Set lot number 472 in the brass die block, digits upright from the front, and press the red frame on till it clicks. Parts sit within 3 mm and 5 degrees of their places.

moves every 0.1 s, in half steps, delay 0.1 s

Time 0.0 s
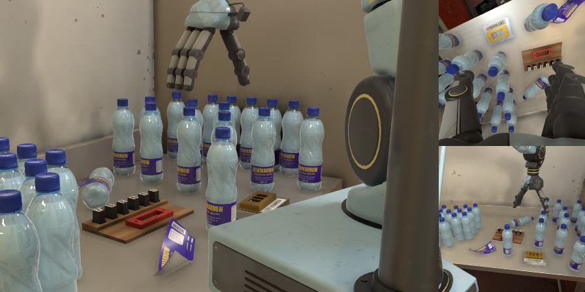C512 R502520532500600500423500436152t500408676i530590678m500590678r470590678e556406439

hold
Ri500503499r500503499
Ri500513494r500513494
Ri500520490r500520490
Ri500528482r500528482
Ri500522485r500522485
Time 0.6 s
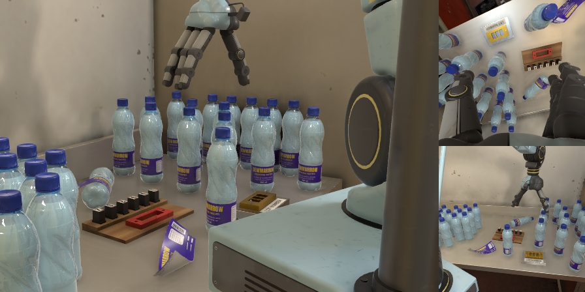C512 R502520532500600500423500436152t500408676i530605672m500590678r470605672e556406439

Ri500515489r500515489
Ri500508494r500508494
hold
hold
R486504498500506500500t500504500m500497500
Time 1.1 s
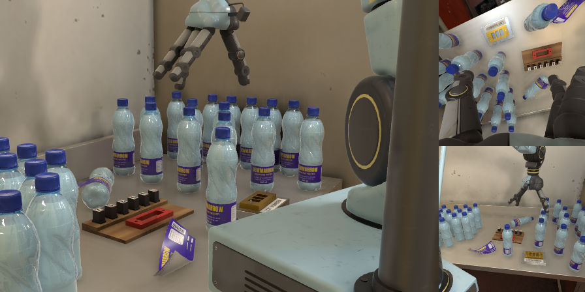C512 R502520532500600500423500436152t500407676i530624658m500590678r470624658e556406439

R466510493500516500500t500507500m500493500
R445516491500536500500t500510500m500490500
R441518491500560500500t500511500m500489500
R443516490500574500500t500510499m500490499
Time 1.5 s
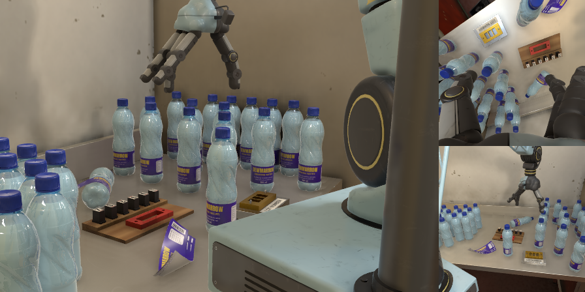C512 R493523530500600500410500456139t500417676i530623658m500580679r470623658e552408442

R452514490500580500500t500508499m500490499
R458512492500582500500t500507499m500490499
R461510494500584500500t500506500m500489500
R465510495500584500500t500507500m500489500
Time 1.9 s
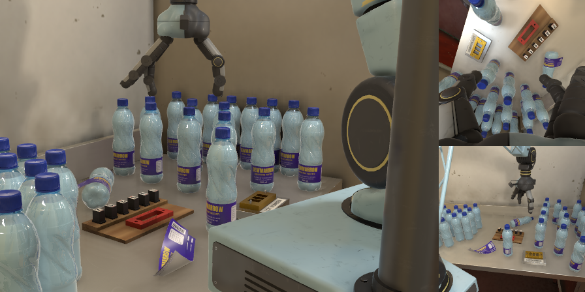C512 R485525529500600500400500504120t500425676i530623658m500569678r470623658e548409443

R466512493500584500500t500507500m500488500
R468516492500584500500t500508500m500488500
R469518495502584501500t500509500m500488500
R469520495503584499500t500509500m500488500
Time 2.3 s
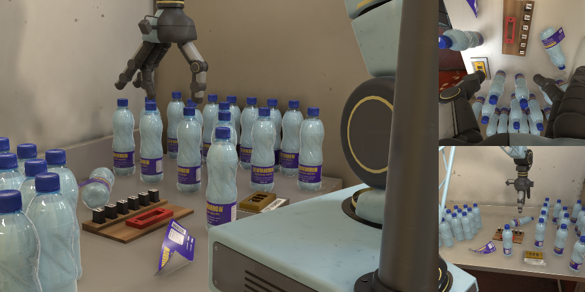C512 R478528528500600500419500559098t500433676i530623658m500555678r470623658e542410444

R470522493500586500500t500509500m500488500
R472528494500586500500t500509500m500488500
R477530496500588500500t500509500m500488500
R477530496500588500500t500509500m500488500
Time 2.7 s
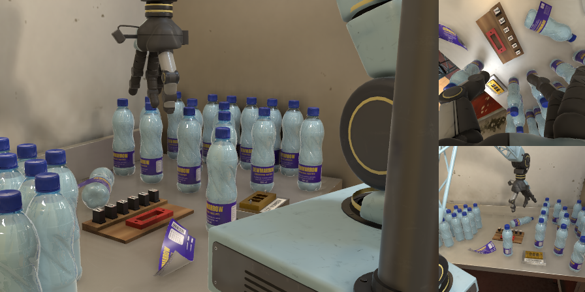C512 R472533527501600500466500594075t500442676i530623658m500541678r470623658e536412445

R479532497502590501500t500510500m500488500
R481536498502590501500t500511500m500490500
R485536495500590500500t500512500m500496500
R485536495500592500500t500512500m500497500
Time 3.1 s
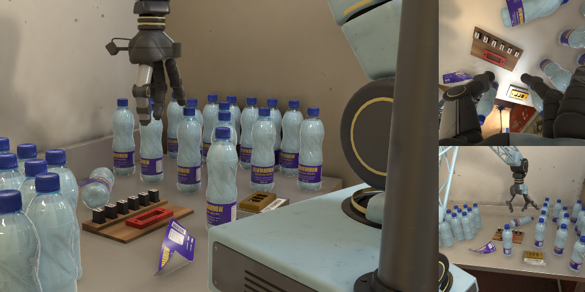C512 R468541526500600500536500593049t500455676i530623658m500527678r470623658e528414446

R486538496501594498500t500512500
R488538497503594499500t500512500
R490540498502594501500t500503499i500501499m500495499r500501499
R492542499500596500500t500501499m500500501
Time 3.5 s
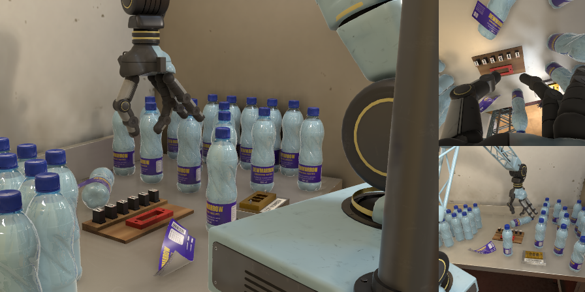C512 R465547525500600500581500559036t500466676i530623658m500526678r470623658e522416445

R492544499500598500500t500502500
R492546499501598498500t500504500m500502500
R492552499503598499500i500502498m500501500r500502498e456522500
R492560499503596499500t500502500m500497499
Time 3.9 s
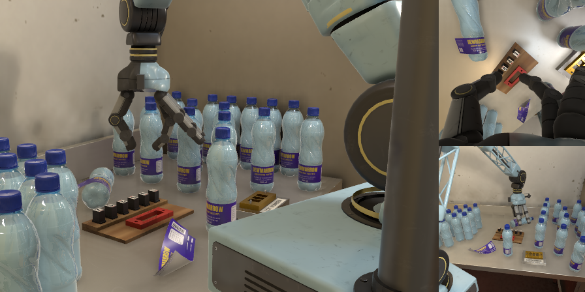C512 R464558525500600500599500487033t500469676i530623659m500526678r470623659e511421445

R494572499500582500500t500512496i500499500m500480493r500499500
R496582498500562500500t500501500i500502498m500501500r500502498
R498576499500534500500t500501500i500504496m500505501r500504496
R502558501t500497502i500505496r500505496
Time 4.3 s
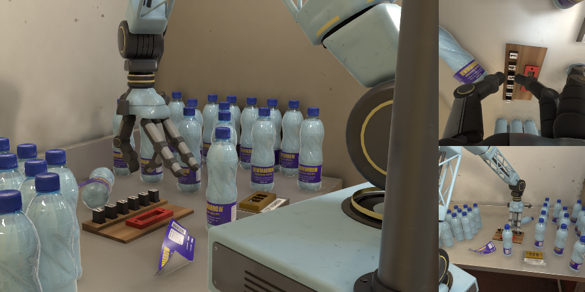C512 R463573525500600499583499444024t500473675i530620661m500521677r470620661e502428447

R500530500i500505496r500505496
R500512500502500501500i500504496r500504496
Ri500502498r500502498
Ri500502498r500502498
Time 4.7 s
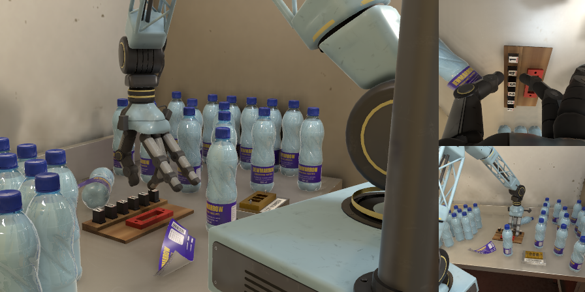C512 R462577525500600500583500444031t500472676i530622659m500526678r470622659e500430449

Rr500504497
R501506498
R502518496500498500500r500502498
R502528496i500503497
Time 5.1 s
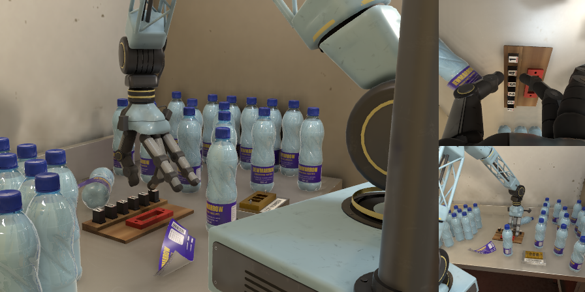C512 R463578525500600500583500444031t500472676i530623659m500526678r470625657e500430449

R501532498
R501528498
R501522498
R500514500
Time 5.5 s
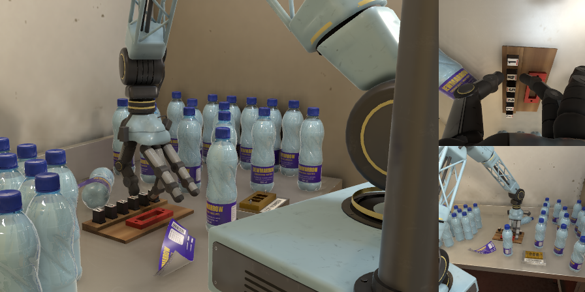C512 R463584524500600500583500444031t500472676i530622659m500526678r470625657e498432451

hold
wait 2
Rt500503500i500502498m500498500
Rt500505500m500496500
Rt500505500
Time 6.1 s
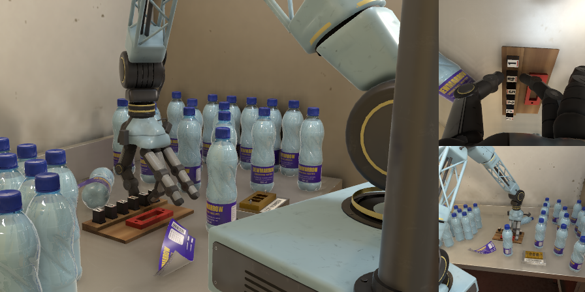C512 R463585524500600500583500444029t500473676i530622660m500525678r470625657e497433451

Rt500505500i500503497m500496500
Rt500505500m500496500
Rt500505500m500496500
Rt500505500m500496500
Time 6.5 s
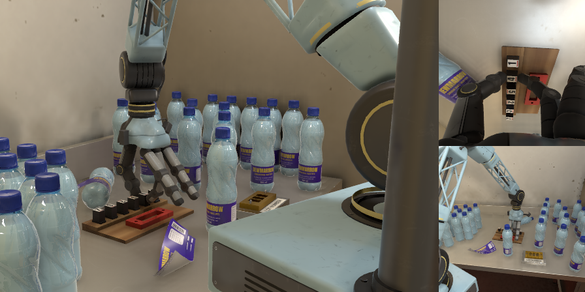C512 R463585524500600500583500444019t500478676i530621660m500521678r470625657e497433451

Rt500502499m500496499r500499501
Rt500507497i500501499m500488496r500494505
Rt500512495i500497503m500480492r500493506
R500490500t500513494i500493505m500479491r500493506
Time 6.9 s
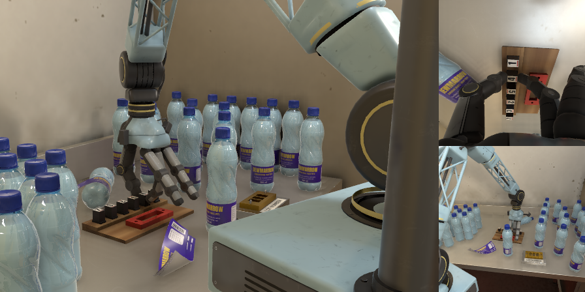C512 R463585524500600500583500444017t500479676i530620661m500520678r470624658e497433451

R500466500t500514495i500492506m500478491r500492506
R504436502i500492505r500492506
R509410504t500514495i500492505r500492506
R520398509i500492505r500492505
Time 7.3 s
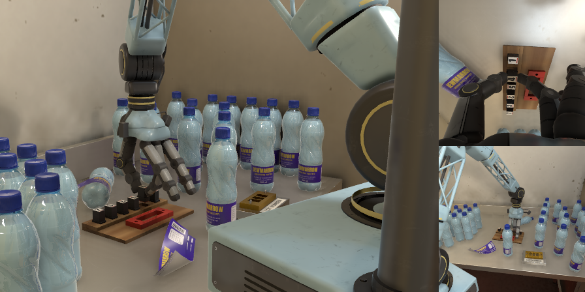C512 R463577524500600500583500444015t500481675i530611668m500519678r470613666e502428447

R535398516498498499500i500492505r500492505
R557410525498496499500i500492505r500492505
R576430536498496499500r500492504
R592448539500496500500
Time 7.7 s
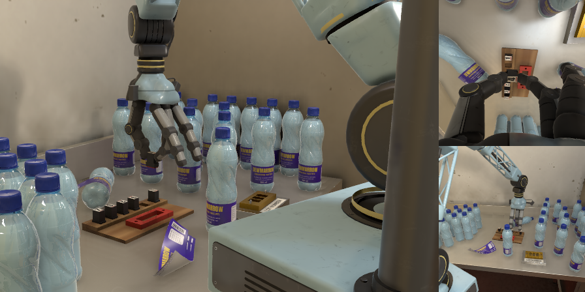C512 R471557528500600500584500446015t500481675i530601674m500519678r470604672e512420443

R602464537500496500500
R609472527500494500500r500495502
R611474512
R610474494501496498500
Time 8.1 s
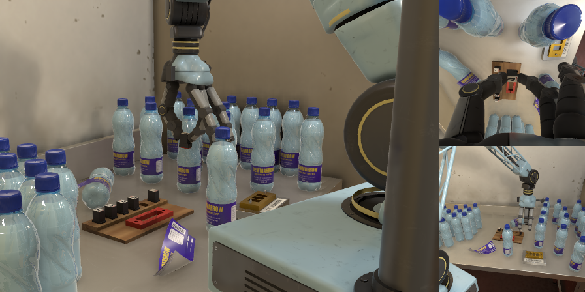C512 R489551534499600500586501448015t500481675i530599675m500519678r470598675e520416444

R610474475499496497500
R604484463498494499500
R598502458
R584532459500496500500
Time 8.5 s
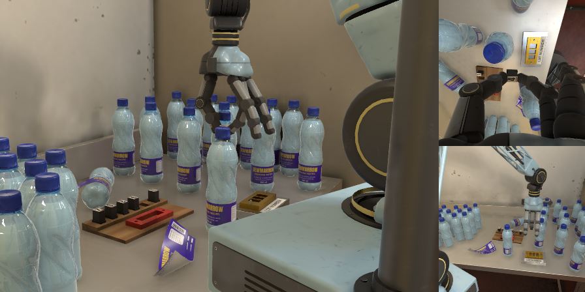C512 R513546530499600500588501452015t500481675i530599675m500519678r470595676e535409437

R565568468501496498500
R543592478e492514538
R525600489
R511586494
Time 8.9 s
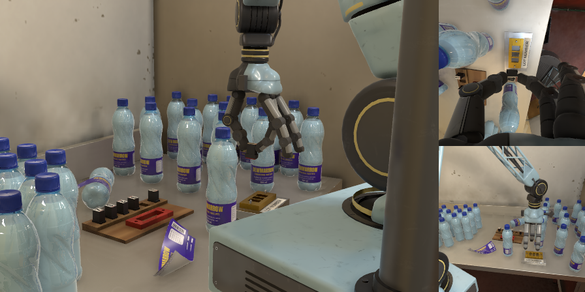C512 R525558524500600500589501454015t500481675i530599675m500519678r470595676e536410440

R503568497
R501544498
R502522501
hold
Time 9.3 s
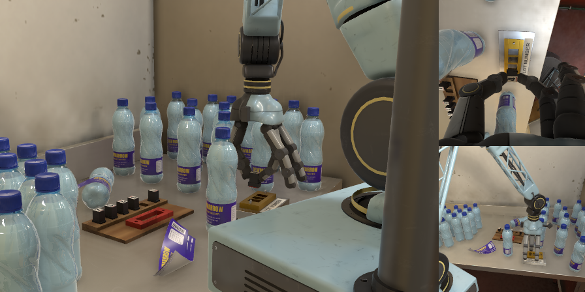C512 R526572523500600500588500453015t500481675i530599675m500519678r470595676e531414449

hold
R498498499
hold
hold
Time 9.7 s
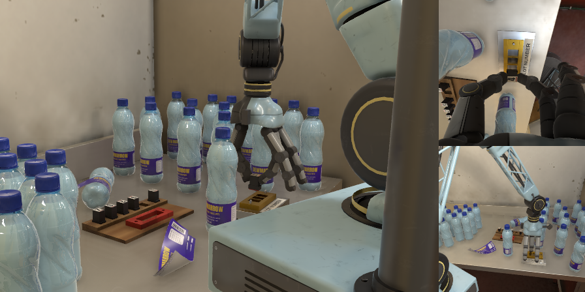C512 R526573523500600500588500453015t500481675i530599675m500519678r470595676e531415449

R500502500498500499500
R500506500497500497500
R498508499498500495500
R498510499
R498512499
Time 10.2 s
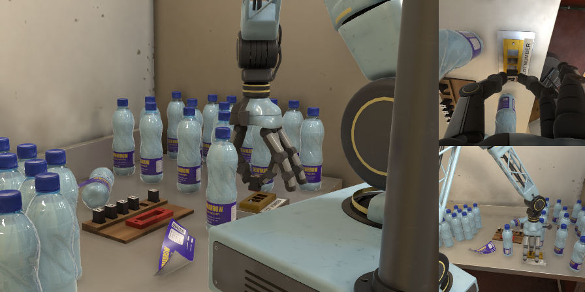C512 R526574523502600499588497453015t500481675i530599675m500519678r470595676e529416450

R500512500
R500512500
R501510498
R500510500
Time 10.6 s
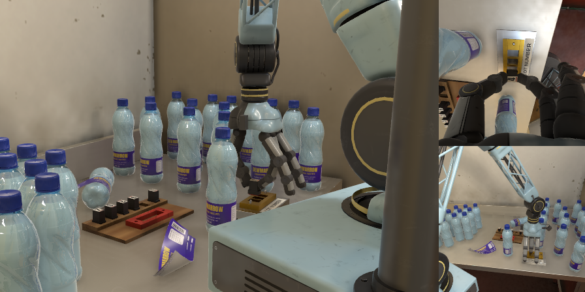C512 R526576523503600499588497453015t500481675i530599675m500519678r470595676e528417452

R500512500
R500512500
R501512498
R500510500
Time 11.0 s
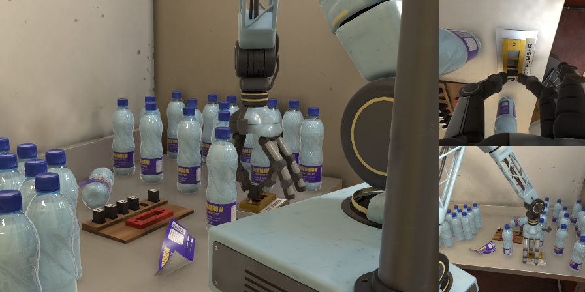C512 R526578523503600499588497453015t500481675i530599675m500519678r470595676e527418453

R500508500
hold
R500506500
R500508500
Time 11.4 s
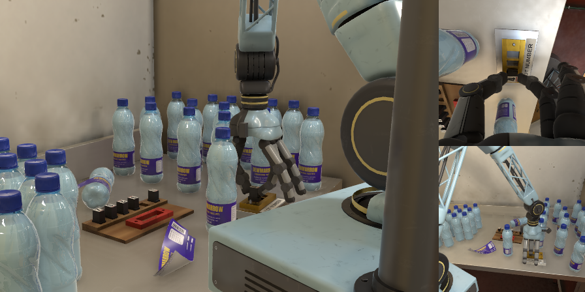C512 R526580523503600499588497453015t500481675i530599675m500519678r470595676e527418454

R500510500
R500510500
R500510500
R500508500
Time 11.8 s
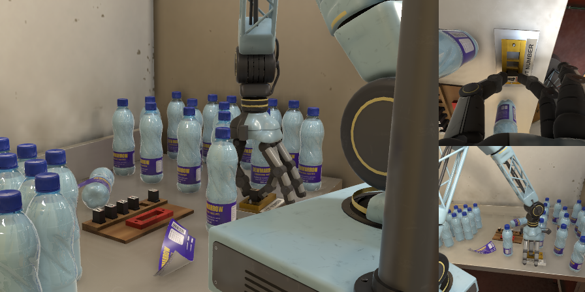C512 R526582523503600499588497453015t500481675i530599675m500519678r470595676e527419455

R500504500
hold
hold
R500500500
hold
hold
hold
R500500500
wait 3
Rt500510496m500483493
R500502500t500503499m500494498
R500504500t500499500m500501500
hold
Rt500499500
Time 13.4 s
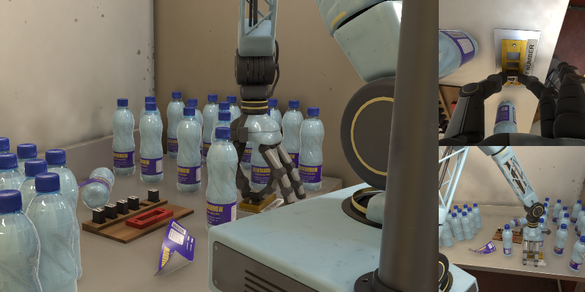C512 R526582523503600499588497453017t500480676i530599675m500520678r470595676e526420456

Rt500499500m500501500
Rt500497500m500502500
Rt500493500i500508495m500506500r500510495
Rt500492500i500514491r500519489
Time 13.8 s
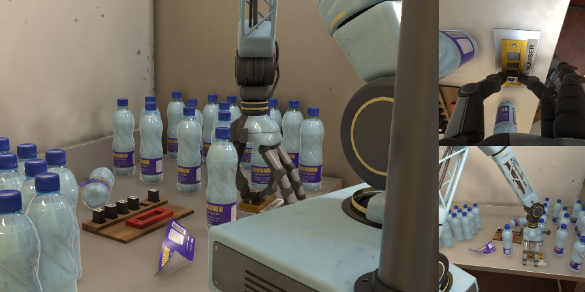C512 R526583523503600499588497453023t500477676i530600674m500523678r470596675e526420456

Rt500495500i500519487m500503500r500520488
Ri500515489r500518488
Ri500512491r500512491
Ri500508494r500509493
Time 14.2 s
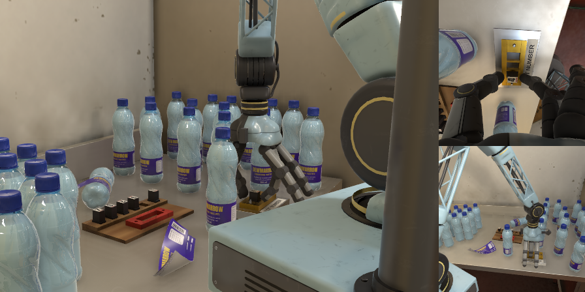C512 R526583523503600499588497453031t500472676i530618662m500526678r470618663e526420456

Ri500505496
R500494500
R500476500r500501499
R498452499
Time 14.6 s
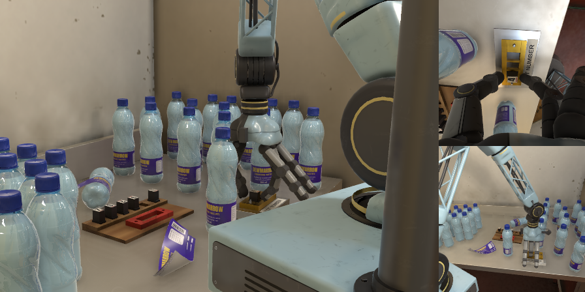C512 R526581523503600499588497453031t500472676i530624658m500526678r470624657e527419455

R496424500
R489402504501502498500
R476394509
R462398511503502497500
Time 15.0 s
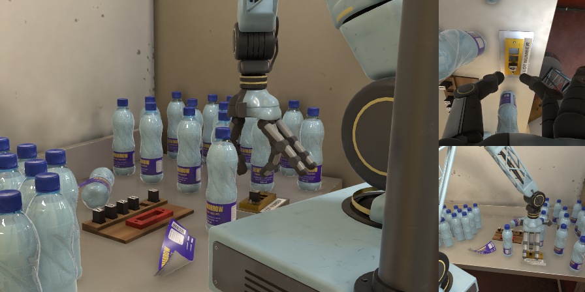C512 R524563524503600500588497453031t500472676i530624657m500526678r470625657e531412443

R440416521505502498500
R420436528506502496500
R403468531507504494500
R393494533509504495500
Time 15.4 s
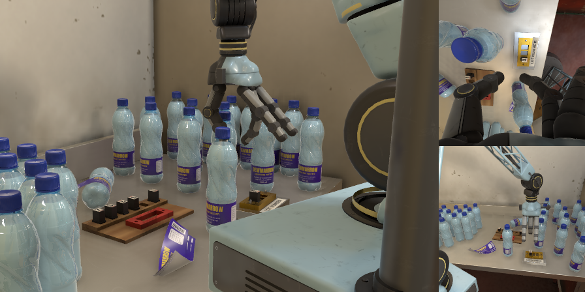C512 R512550528505600503587497451031t500472676i530624657m500526678r470625657e531410437

R390514530511502496500
R391524524511502496500
R390530510511504496500
R392532496510504498500
